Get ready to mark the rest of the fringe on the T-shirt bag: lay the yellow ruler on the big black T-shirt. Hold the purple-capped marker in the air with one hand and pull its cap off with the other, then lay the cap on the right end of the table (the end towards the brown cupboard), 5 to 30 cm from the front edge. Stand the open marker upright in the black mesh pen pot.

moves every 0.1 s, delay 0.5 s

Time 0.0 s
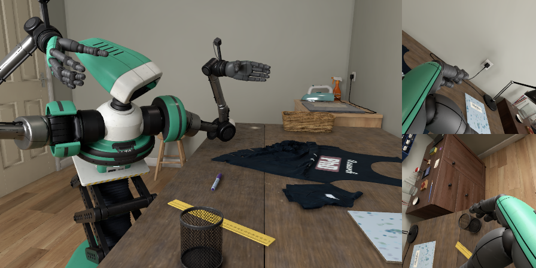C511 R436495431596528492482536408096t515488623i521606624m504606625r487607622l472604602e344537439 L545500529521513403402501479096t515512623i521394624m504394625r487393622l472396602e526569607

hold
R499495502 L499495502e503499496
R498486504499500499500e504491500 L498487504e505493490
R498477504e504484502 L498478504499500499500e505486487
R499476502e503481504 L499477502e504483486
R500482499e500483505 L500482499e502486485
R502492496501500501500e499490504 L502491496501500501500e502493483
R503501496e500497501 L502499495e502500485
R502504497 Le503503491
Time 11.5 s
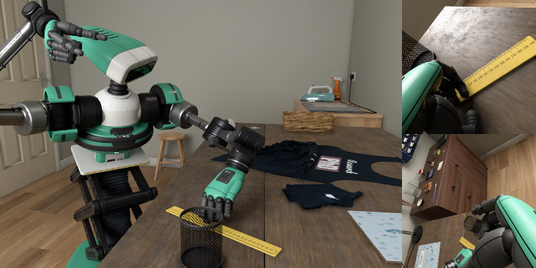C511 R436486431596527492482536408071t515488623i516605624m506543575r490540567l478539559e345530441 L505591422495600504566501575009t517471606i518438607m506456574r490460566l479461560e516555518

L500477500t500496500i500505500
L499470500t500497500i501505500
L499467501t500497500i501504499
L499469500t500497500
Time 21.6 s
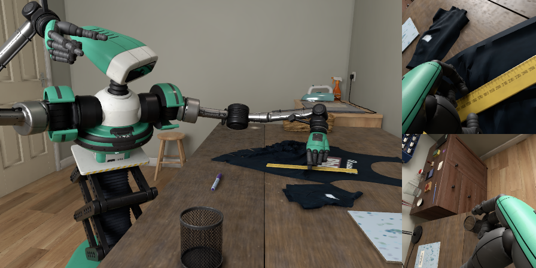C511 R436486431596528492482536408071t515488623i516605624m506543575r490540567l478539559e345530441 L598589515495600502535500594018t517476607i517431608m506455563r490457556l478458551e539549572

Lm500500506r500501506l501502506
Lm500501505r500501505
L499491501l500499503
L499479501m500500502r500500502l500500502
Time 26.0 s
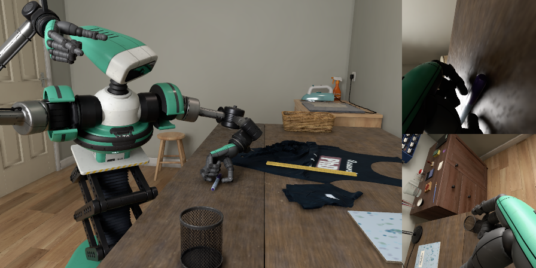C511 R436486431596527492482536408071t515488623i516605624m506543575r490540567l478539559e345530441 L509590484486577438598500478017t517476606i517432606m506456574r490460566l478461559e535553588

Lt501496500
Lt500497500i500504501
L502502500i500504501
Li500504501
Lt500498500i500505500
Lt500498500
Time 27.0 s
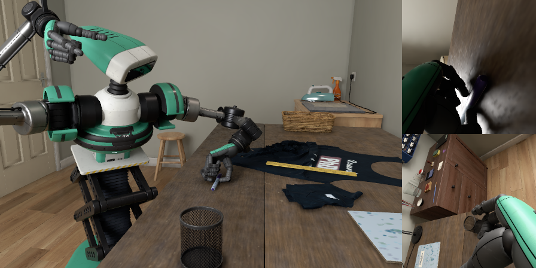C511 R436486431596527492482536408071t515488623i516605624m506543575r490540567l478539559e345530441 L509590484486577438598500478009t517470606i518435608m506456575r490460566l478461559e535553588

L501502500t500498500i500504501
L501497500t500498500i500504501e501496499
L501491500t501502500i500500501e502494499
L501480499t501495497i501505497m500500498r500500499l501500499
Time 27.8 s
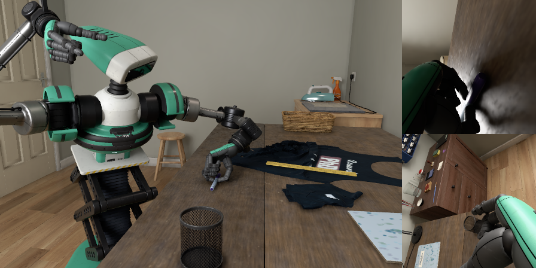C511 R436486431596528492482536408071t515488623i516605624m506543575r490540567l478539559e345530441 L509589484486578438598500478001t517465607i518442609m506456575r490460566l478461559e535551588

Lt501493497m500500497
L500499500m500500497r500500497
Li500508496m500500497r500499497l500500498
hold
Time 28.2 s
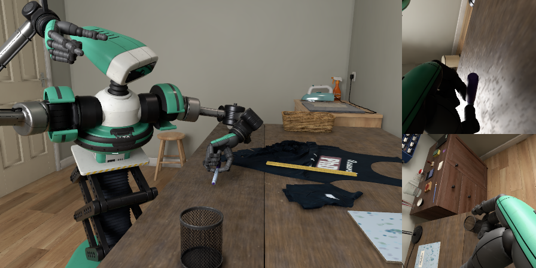C511 R436486431596527492482536408071t515488623i516605624m506543575r490540567l478539559e345530440 L509579484487578438598500478000t518464606i519442607m506456572r490460563l479461557e536549587

Lt501492496m500500497r500499497l500500498
L500506500501500500500
L500516500503500500500
L500523500504500499500m500499498r500499499l500499499
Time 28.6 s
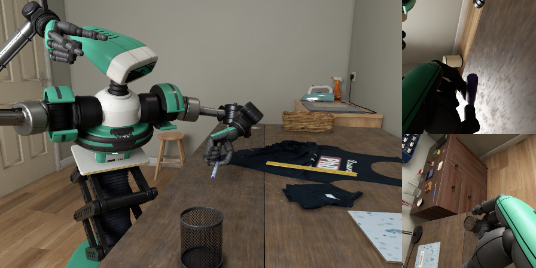C511 R436486431596528492482536408071t515488623i516605624m506543575r490540567l478539559e345530440 L509576484487578438598500478000t518464606i520443607m506456568r490460560l479460554e536549587

L500526500503500499500
L500524500502500499500
L500519500r499499499l500499500
L500512500
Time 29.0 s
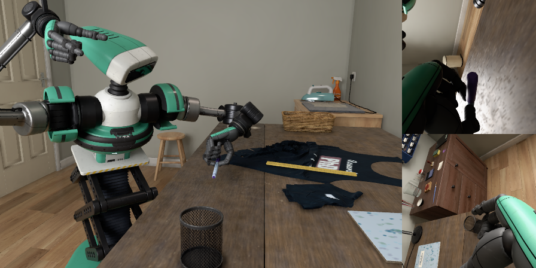C511 R436486431596527492482536408071t515488623i516605624m506543575r490540567l478539559e345530440 L509578484487578439598500478000t518464606i518443608m506456565r490459557l479460552e536550587

hold
L500498501t501491495r500499500
L500489501t502489494i502510495
L500479500t502487493i503512494
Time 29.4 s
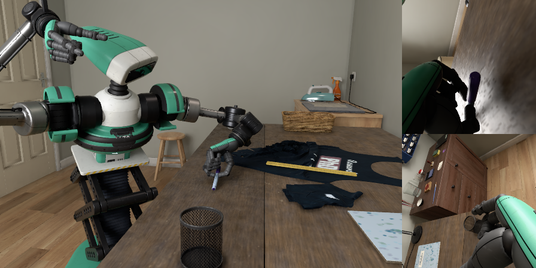C511 R436486431596528492482536408071t515488623i516605624m506543575r490540567l478539559e346530440 L509587484487581442598500478000t518464606i518443608m506455563r490458556l478459551e536552586

L499470500500500500500t501493497i501506497e502492497
L499471500t500493497i499505498e502492496
L499476500t499503503i496498504m500501511r500503510l501503508
L500486500t500499503i499501503
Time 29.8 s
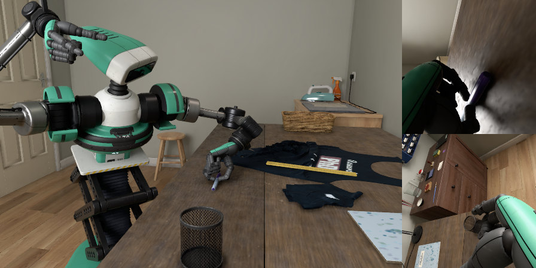C511 R436486431596528492482536408071t515488623i516605624m506543575r490540567l478539559e345530440 L509589484487581442598500478000t518464606i518443608m506455563r490457556l478458551e536552586

Lt500499501i500499501
Lt501492496i501507496m500500502r500500501l500500501
Lt502486491i503513491m500500497r500500497l501499498
Lt501490494i502510494m500500498r500500498l501500498
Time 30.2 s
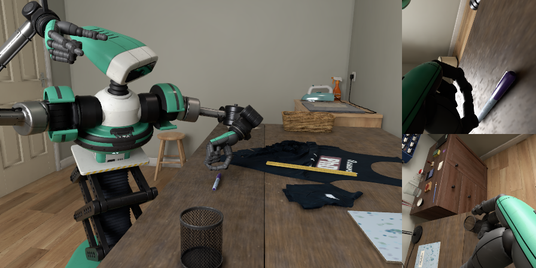C511 R436486431596527492482536408071t515488623i516605624m506543575r490540567l478539559e345530441 L509578484488581443598499478000t518459604i519448605m506455563r490457556l478458551e537550585

Lt501497497i501502497
Lt500509500i499489500m500500502r500500502l500500502
Lt499516500i498482501m500500503l500500502
Lt499516502r500500502
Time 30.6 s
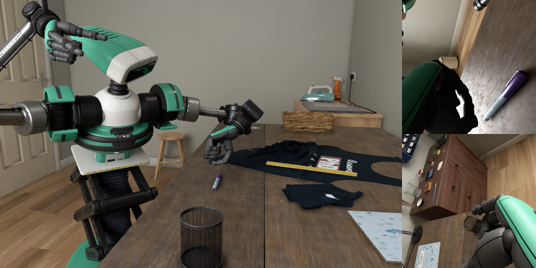C511 R436486431596528492482536408071t515488623i516605624m506543575r490540567l478539559e345530441 L509576484487581443598500478000t518459606i519449607m506457571r490460564l479461557e537550585

Li498491501l500500501
Lt500504500
Lt500501500i499500500
L500502500
L500511501499499500500
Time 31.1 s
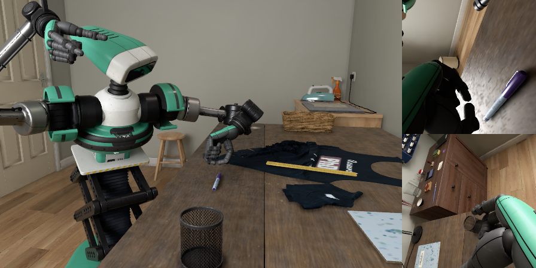C511 R436486431596528492482536408071t515488623i516605624m506543575r490540567l478539559e345530441 L509576484487581443598500478008t517469606i518436607m506457573r490460565l479461559e537550585

L500520501499497500500
L500524501499497500500
L500523501499498500500
L500520501
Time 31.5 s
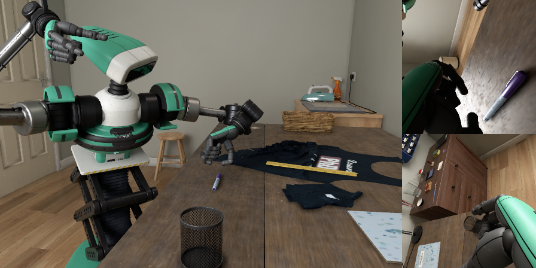C511 R436486431596528492482536408071t515488623i516605624m506543575r490540567l478539559e345530441 L509576484487581443598500478017t517475606i517431608m506457574r490460566l479461559e537550585

L500516501
L500513500
L500511500
hold
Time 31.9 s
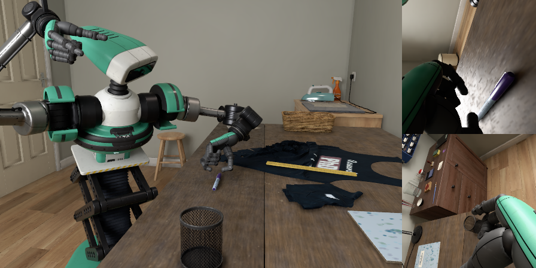C511 R436486431596528492482536408071t515488623i516605624m506543575r490540567l478539559e345530441 L509583484489580441598500481016t517475607i517431608m506457574r490460566l479461559e536551588

hold
hold
Lt500499500i500501501
Lt501495500i501505501
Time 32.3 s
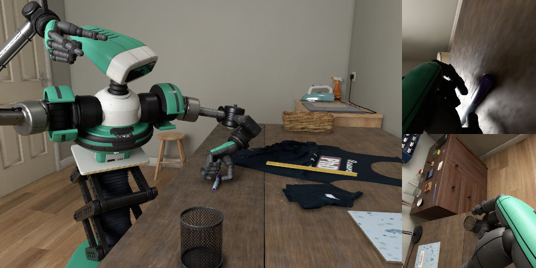C511 R436486431596528492482536408071t515488623i516605624m506543575r490540567l478539559e345530441 L509590484489580441598500482016t517475607i517431608m506457574r490460566l479461559e535552588

hold
hold
Lt500498500i501505500
Li501505500
Lt500498500i501505500
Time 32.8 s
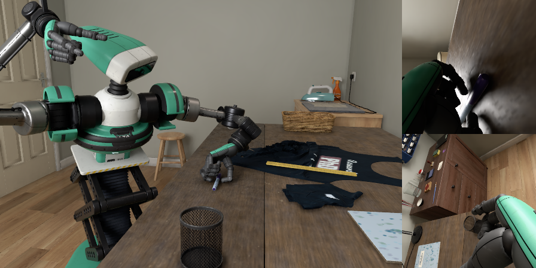C511 R436486431596527492482536408071t515488623i516605624m506543575r490540567l478539559e345530441 L509590484489580441598500482016t517475607i517431607m506457574r490460566l479461559e535552588

Lt500498500i500505500
Lt500497500
Lt500497500i500504501
Lt500497500i500504501
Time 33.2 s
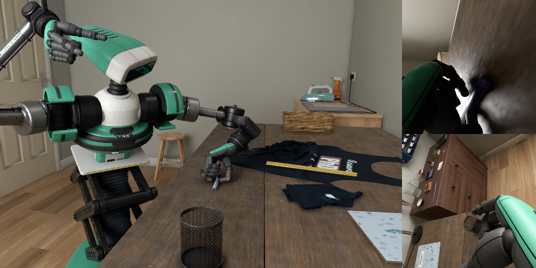C511 R436486431596527492482536408071t515488623i516605624m506543575r490540567l478539559e345530441 L509590485489580441598500482009t517470607i518435608m506457574r490460566l479461559e535552588

Lt500497500i500504501
Lt500497500i500505501
Lt500501499i500501499
Lt501494496i501507496m500500498r500500498l500500499
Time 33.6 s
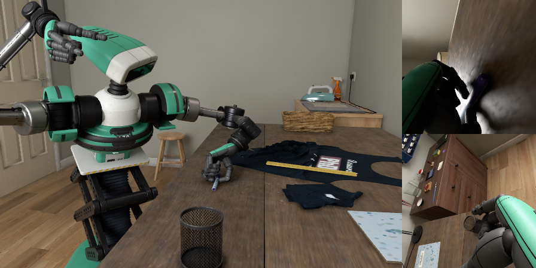C511 R436486431596527492482536408071t515488623i516605624m506543575r490540567l478539559e345530441 L509590485489580441598500482004t517468606i518440607m506457574r490460566l479461559e535552588

Lt502487492i503513492m500500497r500500497l501500497
Lt502483490i503515491m500500497
Lm500500497r500500497l501499497
Lt503483490i504516491m500500497r500500497l501500497
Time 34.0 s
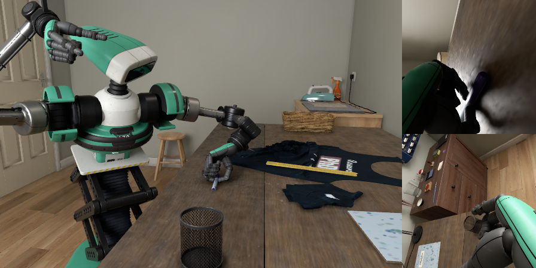C511 R436486431596527492482536408071t515488623i516605624m506543575r490540567l478539559e345530441 L509590485489580441598500482001t517465607i518442608m507457574r490460566l479461559e535552588

L501499500m500500497
L501494500m500500497r500500497l500500498
L500484500m500500497l500500498
L499473500t501488492i502512493m500500497r500499497
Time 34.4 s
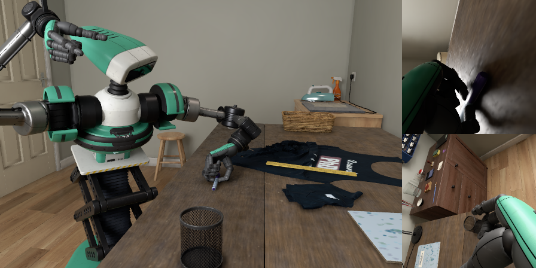C511 R436486431596527492482536408071t515488623i516605624m506543575r490540567l478539559e345530441 L509590485489580441598500482000t517465606i519442607m507457571r490460563l479461557e535552588

L499469500t501492495i502508496m500500497r500499497l500499498
L500471500t500493496i500507496m500500497
L500481500m500499498r499499499
Lt502494497r499498499l500499499
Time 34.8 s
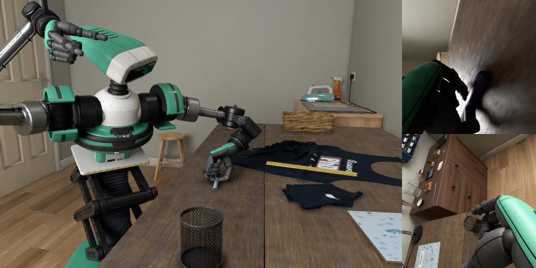C511 R436486431596528492482536408071t515488623i516605624m506543575r490540567l478539559e345530440 L510589485489580441598500482000t518465606i518443607m507456567r490460560l479461554e535551588

hold
L500500501
Rt500501500i500499500 L500500501500499501500
R504503501499499502500t500506502i500494502 L499497499502497503500
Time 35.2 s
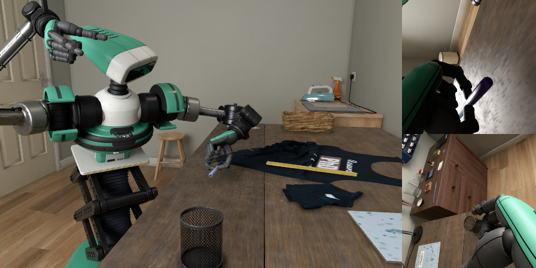C511 R436486431596527492482536408071t515488623i516605624m506543575r490540567l478539559e345530441 L509577485490580441598499482000t516465605i520443608m507456563r490459557l479460552e536550587

R511507502497497505500t500512501i500489501 L498494498504494505500
R517511502495496508500t500514500i500485498 L497490496508489509500e501498496
R521514502493495510500t500511498i500488496 L496486494512484512500e502497494
R525516503492494511500t500509493i500490489 L496483493514482515500e502498493
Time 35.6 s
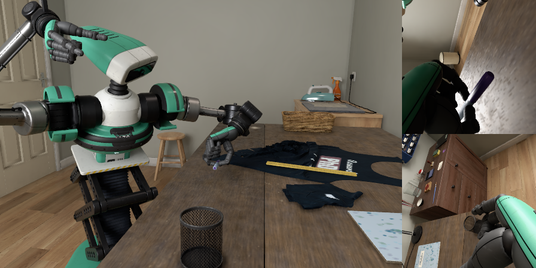C511 R436486431596528492482536408071t515488623i516605624m506543575r490540567l478539559e345530441 L509576485489580441598500482001t517465606i519443607m507455563r490458556l478459551e536550587

R529520504491493513500t500511487i500489485 L495483493515481516500e502499493
R533521505490493514500t501511485i501489487 L497483493515480517500
R535523505490492514500t501510488i501490493 L498484493515480517500
R535524506490491513500t500505494i500497498 L499484493514480518500
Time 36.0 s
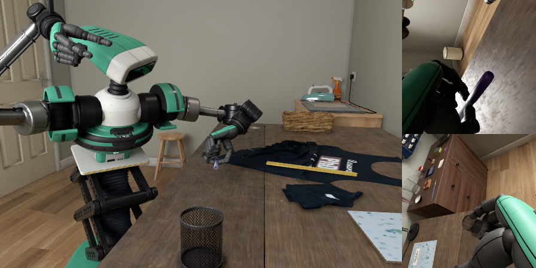C511 R441489431594535494483530406050t515501624i516590624m506543575r490540567l478539559e349529439 L509574484488584447599510494001t517465606i519443607m507455563r490458556l478459551e537549586

R535525506491491512500i501496500 L500485493514480518500
R535525507491492511500t500502500i500499500 L502487493513480519500
R535524507491491510500t500505499i501494498m500500498r500501498 L503488493513481519500t501492497r500499500l500499500
R534525508492491508500t501502500i500499500m501500500r500500499 L505490494512481519500
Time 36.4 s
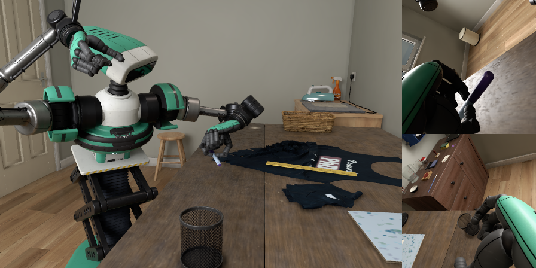C511 R453498433586551498489514402030t516515610i516576608m506543575r490540567l478539559e359528436 L507567481481591462592530525001t517465606i519443607m507455563r490458556l478459551e537549583

R533526508494490506500t500502499i500497499r500500499 L506491494511480519500
R533526509496490504500t500500501i499502501m500500501r500500501 L508492494511479519500
R533526510498490503500t500501500 L509493494510479519500
R532526511499489501500i500502501 L512495495510479519500
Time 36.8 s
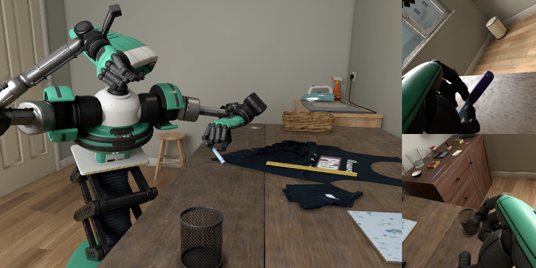C511 R467509436576565500500500400023t516519607i517572608m506543574r490540567l478539559e369529435 L507561479466590473571543556001t517465606i519443607m507455563r490458556l478459551e537548583

R532527511501489500500 L513497495509478519500
R531527511504489498500 L514498495509478518500
R530528512508489497500 L515498495509477518500
R530527513510489496500 L516499495509477517500
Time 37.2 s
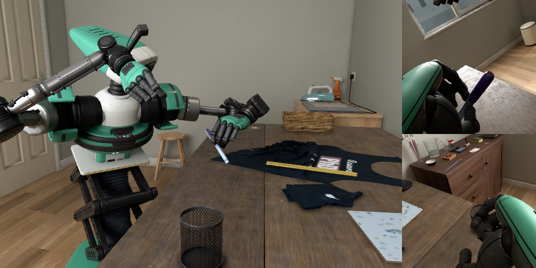C511 R480519439570571505513493401019t516522606i517569607m507543574r490540566l478539559e375531435 L508558476451584477543547577001t517465606i519443607m507455563r490457556l478458551e537547586

R531525515510489495500 L517500495510477516500
R532523516510490495500 L518501495510476516500
R532521517511491496500 L519501495510476516500
R532516517509494497500 L519502495510476516500t502491495i502509494
